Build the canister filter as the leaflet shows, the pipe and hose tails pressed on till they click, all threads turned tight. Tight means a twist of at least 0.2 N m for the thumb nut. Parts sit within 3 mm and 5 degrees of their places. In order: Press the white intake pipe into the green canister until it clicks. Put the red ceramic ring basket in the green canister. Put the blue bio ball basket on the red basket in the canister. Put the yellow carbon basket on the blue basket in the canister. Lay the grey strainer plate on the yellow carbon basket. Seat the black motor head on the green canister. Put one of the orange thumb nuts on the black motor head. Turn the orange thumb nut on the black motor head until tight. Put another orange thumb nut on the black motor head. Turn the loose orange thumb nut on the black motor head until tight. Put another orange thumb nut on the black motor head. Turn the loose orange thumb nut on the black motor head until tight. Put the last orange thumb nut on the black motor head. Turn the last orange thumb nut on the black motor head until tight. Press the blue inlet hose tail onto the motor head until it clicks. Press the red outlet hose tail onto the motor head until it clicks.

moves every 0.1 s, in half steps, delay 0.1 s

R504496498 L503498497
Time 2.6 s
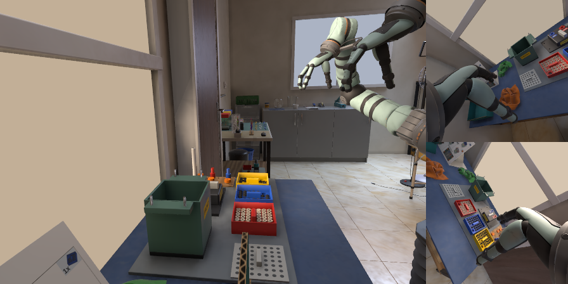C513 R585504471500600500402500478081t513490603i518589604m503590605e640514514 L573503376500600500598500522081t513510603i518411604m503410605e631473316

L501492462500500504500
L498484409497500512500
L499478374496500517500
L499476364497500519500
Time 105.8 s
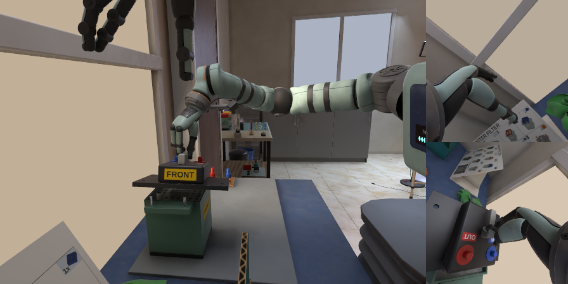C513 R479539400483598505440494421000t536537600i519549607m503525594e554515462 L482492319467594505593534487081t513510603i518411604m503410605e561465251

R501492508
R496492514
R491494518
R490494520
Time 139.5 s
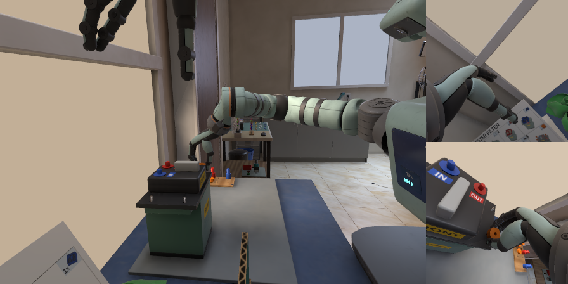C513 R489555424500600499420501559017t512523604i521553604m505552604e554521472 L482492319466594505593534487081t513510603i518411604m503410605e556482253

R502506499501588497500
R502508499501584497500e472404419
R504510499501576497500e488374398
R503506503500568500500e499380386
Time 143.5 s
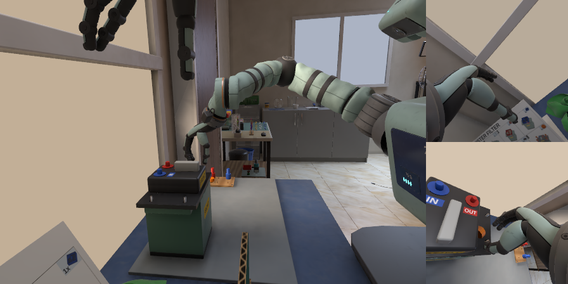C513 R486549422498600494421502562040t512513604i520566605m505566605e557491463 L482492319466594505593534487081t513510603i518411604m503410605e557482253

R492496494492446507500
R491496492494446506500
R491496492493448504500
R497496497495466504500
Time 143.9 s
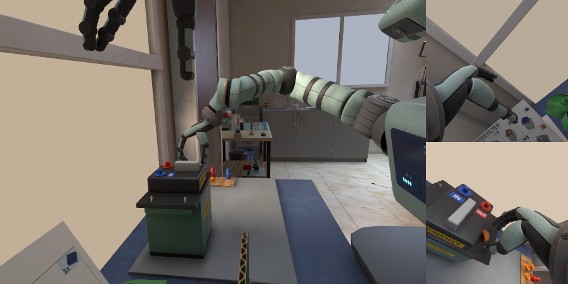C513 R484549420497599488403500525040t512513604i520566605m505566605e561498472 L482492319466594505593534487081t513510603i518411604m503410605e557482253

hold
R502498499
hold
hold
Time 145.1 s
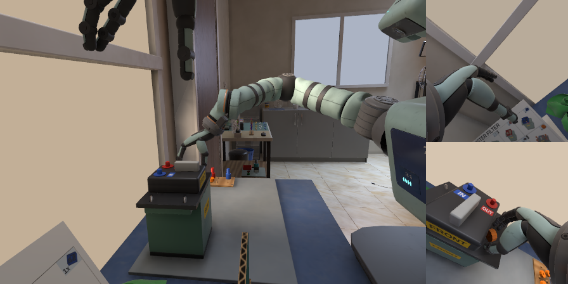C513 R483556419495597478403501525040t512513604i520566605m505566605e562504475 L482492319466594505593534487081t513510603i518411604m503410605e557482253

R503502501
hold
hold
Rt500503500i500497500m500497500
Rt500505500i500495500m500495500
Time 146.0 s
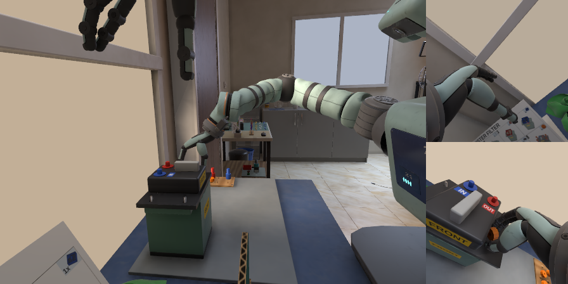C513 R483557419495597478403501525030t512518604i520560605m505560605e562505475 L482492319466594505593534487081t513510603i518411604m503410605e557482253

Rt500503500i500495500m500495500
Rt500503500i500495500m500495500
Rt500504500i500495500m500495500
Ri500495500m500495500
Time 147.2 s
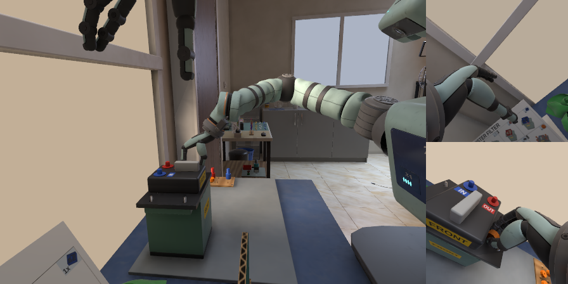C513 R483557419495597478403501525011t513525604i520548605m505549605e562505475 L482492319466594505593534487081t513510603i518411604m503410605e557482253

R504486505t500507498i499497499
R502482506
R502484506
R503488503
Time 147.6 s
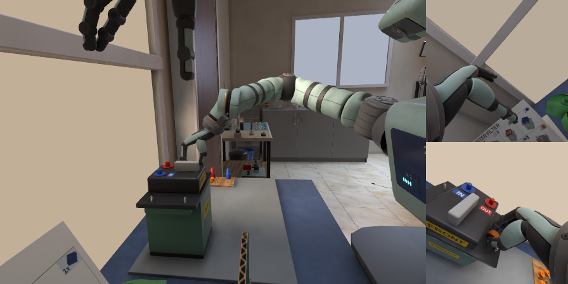C513 R483555420495597478403501525011t513525604i520548605m505549605e563504476 L482492319466594505593534487081t513510603i518411604m503410605e557482253

hold
hold
hold
R517486511502516499500
R534480524504532494500
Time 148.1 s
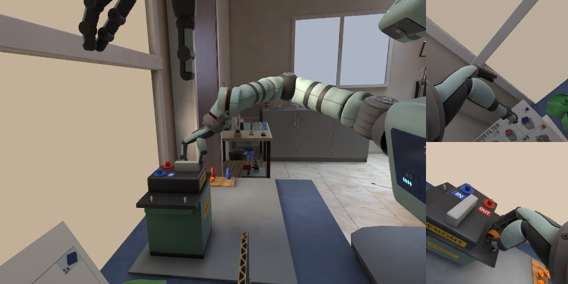C513 R483554421495597478403501525011t513525604i520548605m505549605e563503476 L482492319466594505593534487081t513510603i518411604m503410605e557482253

R551498537505548490500
R564526546506562487500t501508498i500496499m500495498
R568550551510568486500t501510498
R566570549509566484500m499494497
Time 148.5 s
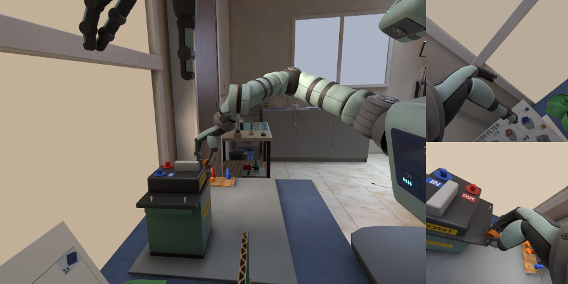C513 R494555428495598483418505557011t513525604i520548605m505549605e567499477 L482492319466594505593534487081t513510603i518411604m503410605e557482253

R555592544508556487500t501511497i499495498m499493497
R547608539507548489500
R543616532505542490500
R539612527506536492500e463540483
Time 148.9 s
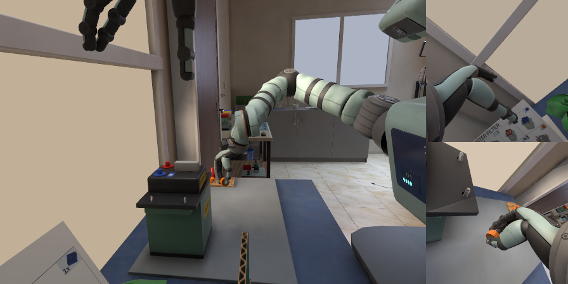C513 R506575438498599490450508586010t513525604i520547605m505549605e563501475 L482492319466594505593534487081t513510603i518411604m503410605e557482253

R525582517504522494500
R511546507501510497500
R504526501
R504518499
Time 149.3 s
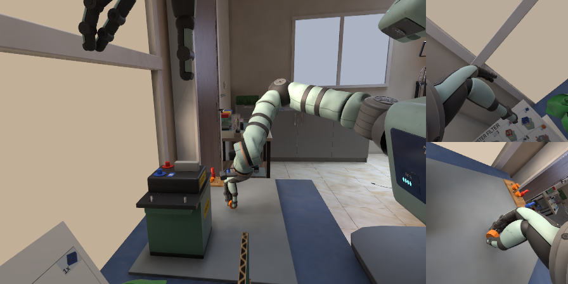C513 R511594442501600493467507594010t513525604i520547605m505549605e558509473 L482492319466594505593534487081t513510603i518411604m503410605e557482253

R502510499
hold
hold
hold
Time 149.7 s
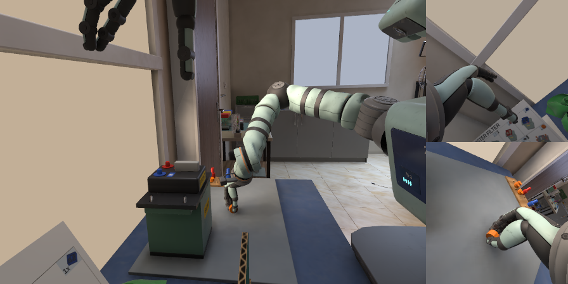C513 R511597442501600493467507594010t513525604i520547605m505549605e556511472 L482492319466594505593534487081t513510603i518411604m503410605e557482253

R503498501
R503500501
R502500499
hold
hold
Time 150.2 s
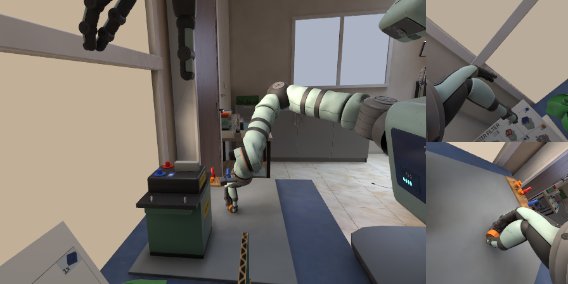C513 R511597442501600493467507594010t513525604i520547605m505549605e556511472 L482492319466594505593534487081t513510603i518411604m503410605e557482253

Rt500508498i499497499m500495498
Rt500503500i500499500m500498500
Rt500499500i500501500m500501500
Rt500499500i500501500m500501500
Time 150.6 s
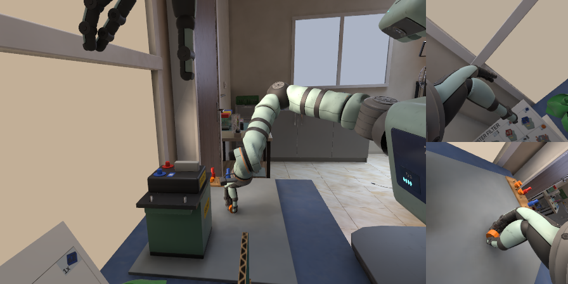C513 R511597442501600493467507594012t513525604i520548605m505549606e556511472 L482492319466594505593534487081t513510603i518411604m503410605e557482253

Rt500498500i500502500m500502500
Rt500498500i500503500m500502500
Rt500494500i500508500m500508500
Rt500489500i500514500m500513500
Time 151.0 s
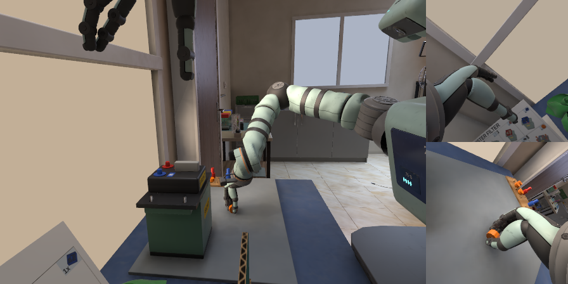C513 R511597442501600493467507594016t513523604i520550605m505552606e556511472 L482492319466594505593534487081t513510603i518411604m503410605e557482253

Rt500489500i500515500m500514500
Rt500493500m500512500
Rm500509500
Rm500507499
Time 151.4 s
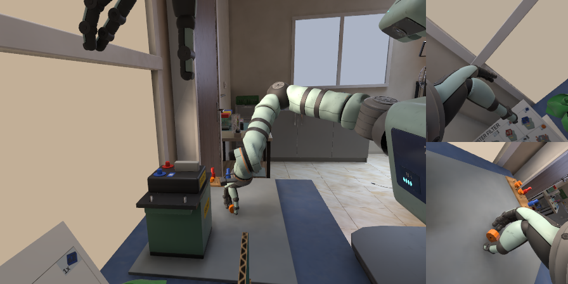C513 R511597442501600493467507594041t513512605i520566605m505565605e556511472 L482492319466594505593534487081t513510603i518411604m503410605e557482253

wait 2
Rm500499501
Rm500497501
R503496501m500496501
Rm500496500
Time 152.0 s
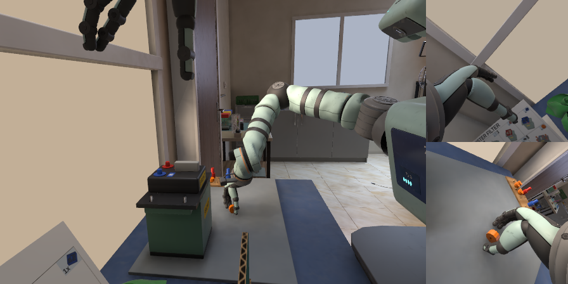C513 R511597442501600493467507594044t513512605i520566605m505570605e556511472 L482492319466594505593534487081t513510603i518411604m503410605e557482253

Rm500497500
R502494499m500498500
R502486499
R502470499m500501500
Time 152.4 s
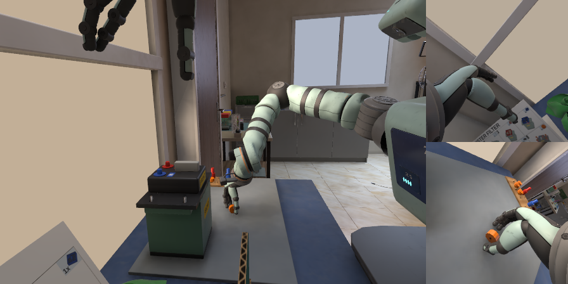C513 R511596442501600493467507594042t513512605i520566605m505566605e557511472 L482492319466594505593534487081t513510603i518411604m503410605e557482253

R502454499m500501500
R504446499
R504450499
R502468499
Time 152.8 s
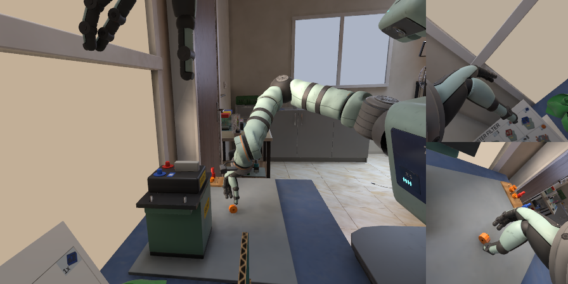C513 R511587442501600492467507594042t513512605i520566605m505567605e559506473 L482492319466594505593534487081t513510603i518411604m503410605e557482253

hold
hold
hold
hold
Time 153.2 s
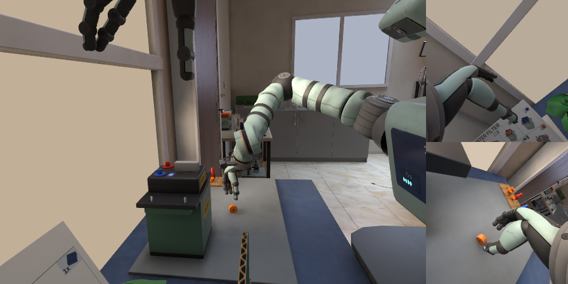C513 R511585442501600493467507594042t513512605i520566605m505567605e560503474 L482492319466594505593534487081t513510603i518411604m503410605e557482253

Rt500498501i499504501m500496498
Rt500491501i497511501m499482490
Rt500483500i495518500m499472473
Rt500481498i494518498m500475466
Rt500485497i495512497m501486470
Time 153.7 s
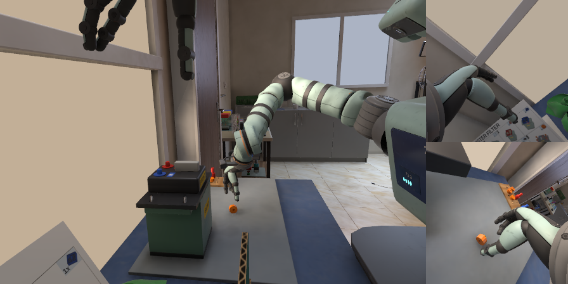C513 R511585442501600493467507594050t512500606i517581606m504544589e560503474 L482492319466594505593534487081t513510603i518411604m503410605e557482253

Rt500492498
Rm501500491
Rm500500496
Rm500500497
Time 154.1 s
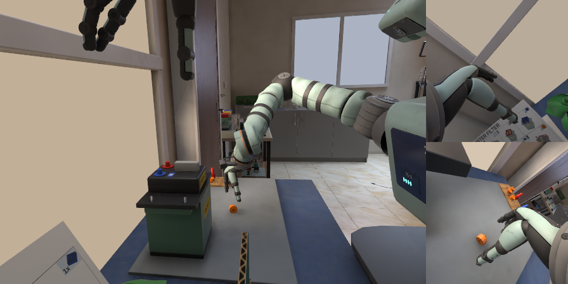C513 R511585442501600493467507594059t512489603i513585605m505537564e560504474 L482492319466594505593534487081t513510603i518411604m503410605e557482253

hold
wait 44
R501498497513478495500t500506501i499499500
R501498496526458489500t500511501i499493500
R500498494529452486500t500516501i500489500
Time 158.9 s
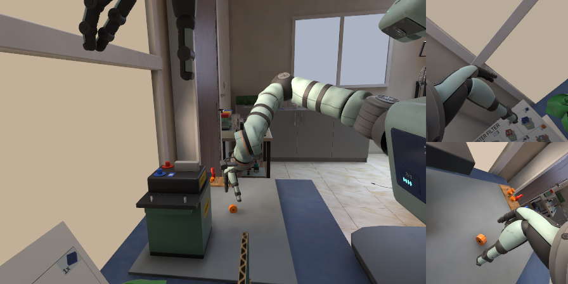C513 R511585442503600497461504592058t513490603i513585605m505536563e560504473 L482492319466594505593534487081t513510603i518411604m503410605e557482253

R502498493529450486500t500513500
R502500495529450486500t500512500i500491499
R504500494529452486500t500503500i500499500
R504500494529452486500t500507500i500493500m500500499
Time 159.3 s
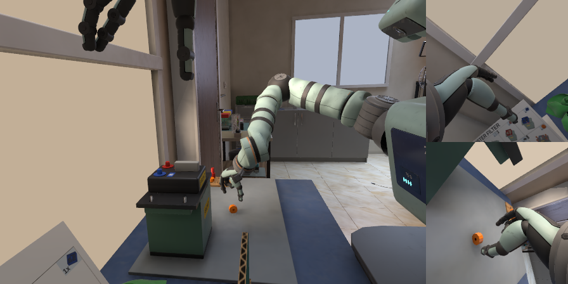C513 R511585442511596525426491567034t513508604i513572605m505536563e556505469 L482492319466594505593534487081t513510603i518411604m503410605e557482253

R504500492529452486500t500504500i500496500m500501500
R502500493529452486500t500503500i500496500m500500499
R504500494529450486500t501507500i501493500m500500498
R505502496527450486500t500499500i500499500m500499500
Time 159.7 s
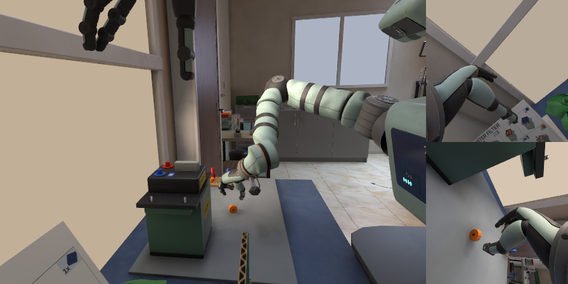C513 R511585441508588547408489537028t513512604i513568605m505537562e554506468 L482492319466594505593534487081t513510603i518411604m503410605e557482253

R505502496527452486500t500504500i500494500
R507502496529452486500t500498500i500502500m500500501
R507500496527454486500i500502500e499500498
R503498497516472492500e500498500 Le497500503
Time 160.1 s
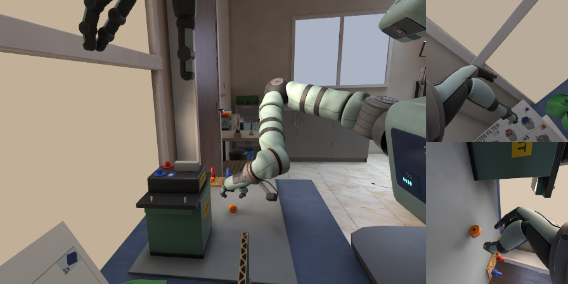C513 R511586440496575566400496498023t513514605i513563605m505536562e554508469 L482492319466594505593534487081t513510603i518411604m503410605e557482253

R502498499
hold
hold
R502518499
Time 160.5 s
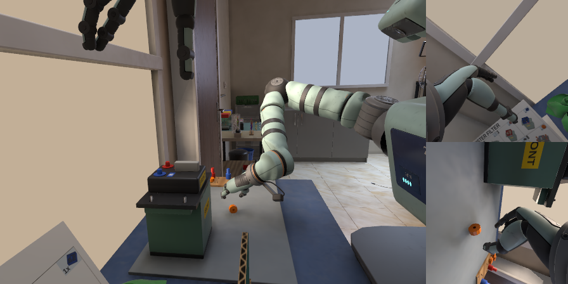C513 R512586440490570570401500486026t513513605i513566605m505536562e555507469 L482492319466594505593534487081t513510603i518411604m503410605e557482253

R502536499500502500500
R503536501
R503530501498502501500
R502526499
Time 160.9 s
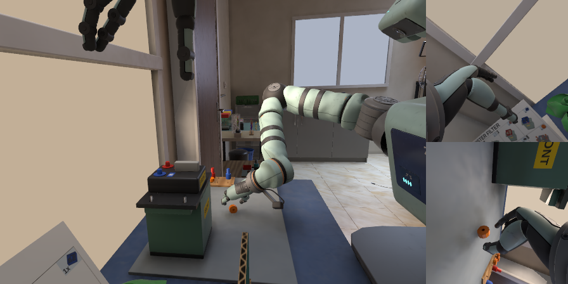C513 R512592440491570570401500487026t513512605i513567605m505536562e552512468 L482492319467594505593534487081t513510603i518411604m503410605e557482253

R502520499
R504510501
hold
R502498499
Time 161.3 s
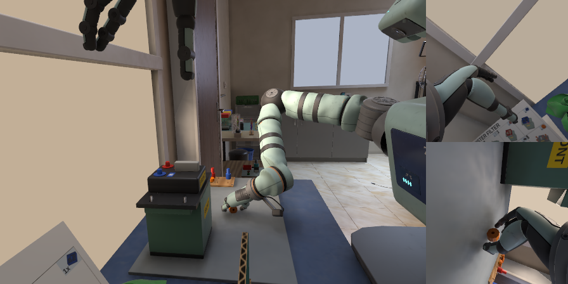C513 R512597440491571570401500487026t513512605i513567605m505536562e551516468 L482492319466594505593534487081t513510603i518411604m503410605e557482253

hold
Rt500503500i500497500
Rt500505500i500495500
Rt500505500
Rt500505500i500495500
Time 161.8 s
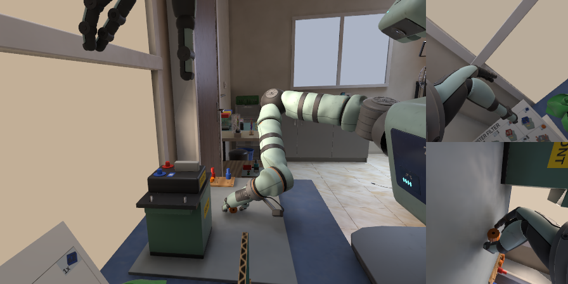C513 R512597440491571570401500487022t513515605i513563605m505536562e551516468 L482492319466594505593534487081t513510603i518411604m503410605e557482253

Rt500504500i500495500
Rt500504500i500495500
Rt500504500i500495500
Rt500504500i500495500
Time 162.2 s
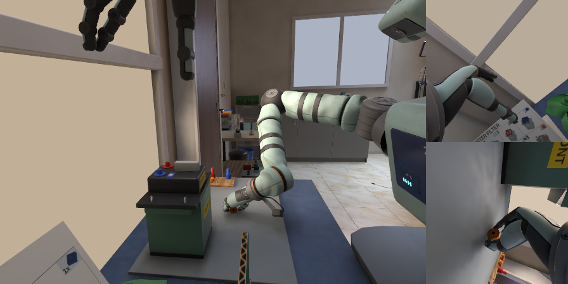C513 R512597440491571570401500487015t513520605i513558605m505536562e551516468 L482492319466594505593534487081t513510603i518411604m503410605e557482253

Rt500505500i500495500
Rt499500500i500498500
Rt500504499i500495499
Rt500508497i501491497m500500498
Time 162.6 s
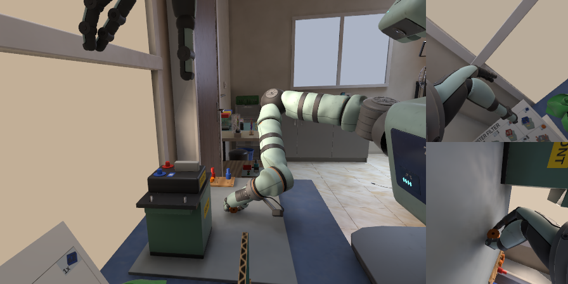C513 R512597440491571570401500487012t513521605i513556606m505536562e551516468 L482492319466594505593534487081t513510603i518411604m503410605e557482253

R503494501t501512497i501489497m500500497
R503480501496500499500
R501466502487500498500t501512497i502489497m500500497e523468517
R501466504472500497500m500500497
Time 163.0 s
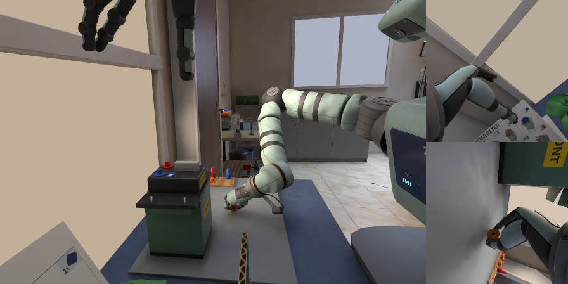C513 R512594440491574566401500487010t513523604i513554605m505536559e554512470 L482492319467594505593534487081t513510603i518411604m503410605e557482253

R502472506458502493500
R500478506449500492500
R501482508445500494500m500500497
R501486510443500494500
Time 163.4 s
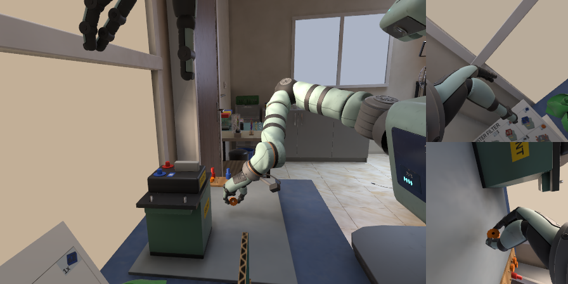C513 R512590440496591541401501488010t513523604i513555605m505537557e565508479 L482492319466594505593534487081t513510603i518411604m503410605e557482253

R501488508442500492500
R501492508440500493500
R501498508440500493500m500501499
R501506508440500493500
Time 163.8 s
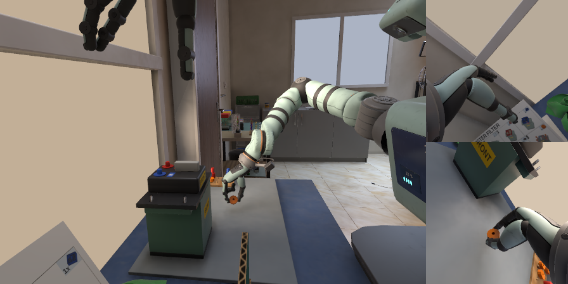C513 R512589441501600498401501487010t513523604i513555605m505537554e581508488 L482492319466594505593534487081t513510603i518411604m503410605e557482253

R503512508442500492500
R500510506452500495500e503512503
R498508505463502498500e511540513
R499508503467502497500e519562519 Le499500503
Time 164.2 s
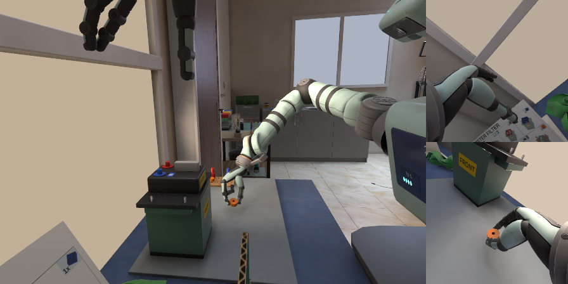C513 R511592441506590458401501488011t513523604i513555605m505538553e587512491 L482492319467594505593534486081t513510603i518411604m503410605e557482253

R503510503460500495500e523576517 Le499498503
R503514503449500494500e522594516
R501510504457500498500e520582510
R503502501479500501500
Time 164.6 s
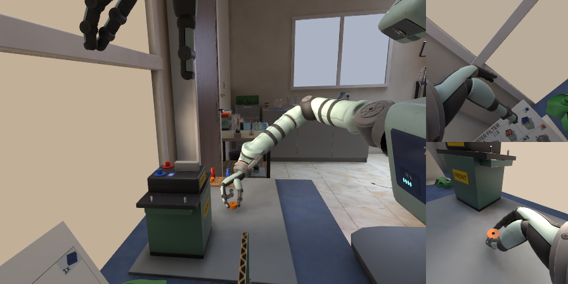C513 R511594442509573432401501488011t513523604i513555605m505538553e592528494 L482492319466594505593534486081t513510603i518411604m503410605e557482253

R503496497494500500500
hold
hold
R501498497
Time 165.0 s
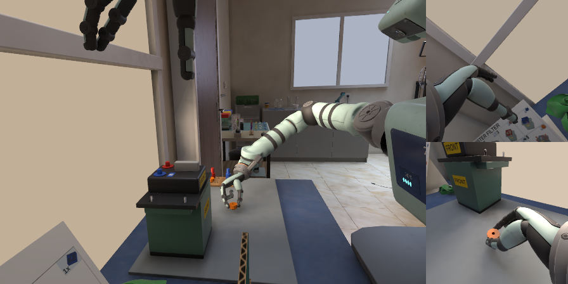C513 R512594442509571430401500488011t513523604i513555605m505538553e593530494 L482492319466594505593534486081t513510603i518411604m503410605e557482253

hold
R501498497
hold
hold
hold
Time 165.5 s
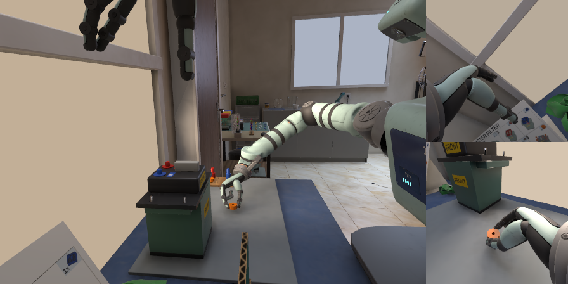C513 R511594441509571430401500488011t513523604i513555605m505538553e592530494 L482492319466594505593534486081t513510603i518411604m503410605e557482253

R502502499
R502508499
R502512499
R502510499e502522499
Re497516499
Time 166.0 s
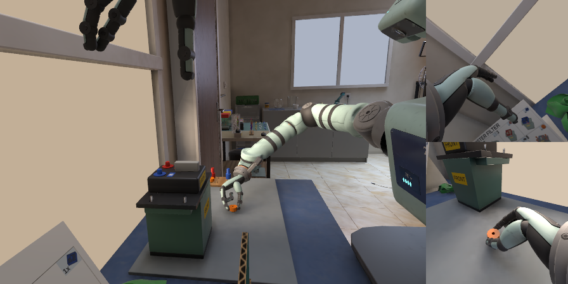C513 R511596441509571430401500488011t513523604i513555605m505538553e592531494 L482492319466594505593534486081t513510603i518411604m503410605e557482253

R502500499
hold
hold
R502498499t501505499i501494499
Rt499500500i500500501
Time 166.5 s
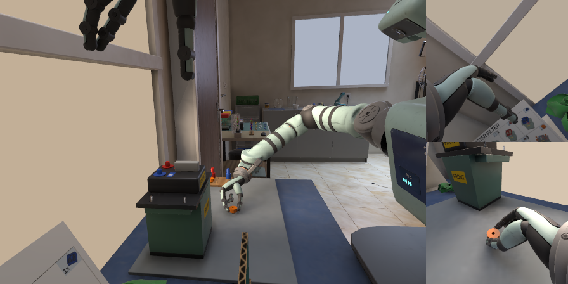C513 R511597441509571430401500488011t513523604i513555605m505538553e592533494 L482492319466594505593534487081t513510603i518411604m503410605e557482253

Rt500499500i500501500
Rt500498500i500501500
Rt500498500i500502499
Rt500497500i500503500
